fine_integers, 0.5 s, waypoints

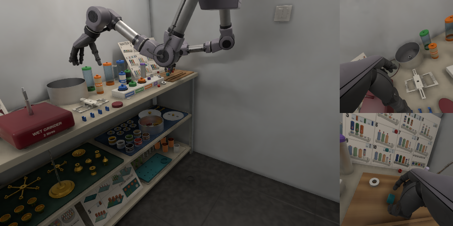R 415 -408 865, 14 24 -96, 76 -65 -5, 24, tips 15 19 124, 23 74 126, 5 43 74, -11 40 66, -27 37 60. L 553 285 1065, 0 0 -100, -100 0 0, 96, tips 15 12 123, 26 -105 124, 5 -106 125, -16 -106 122, -40 -102 103. Base. Camera -142 1084 1252, 32 -85 -42, -94 -34 -3
41454,-40821,86524,-26956,-12280,-3451,2428,1512,1929,12419,2289,7385,12587,500,4330,7378,-1129,3994,6592,-2699,3738,5955,55322,28540,106460,22228,-22199,2,9600,1503,1198,12309,2592,-10543,12443,500,-10620,12530,-1612,-10634,12168,-3972,-10203,10318,0,0,0

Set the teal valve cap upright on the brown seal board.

41897,-40276,87560,-30158,-13987,4662,2399,1519,1939,12421,2304,7389,12586,500,4331,7389,-1136,3994,6603,-2727,3733,5964,55326,28541,106468,22217,-22196,8,9600,1500,1198,12309,2592,-10543,12444,500,-10620,12530,-1612,-10634,12168,-3972,-10203,10318,-6,-8,-1
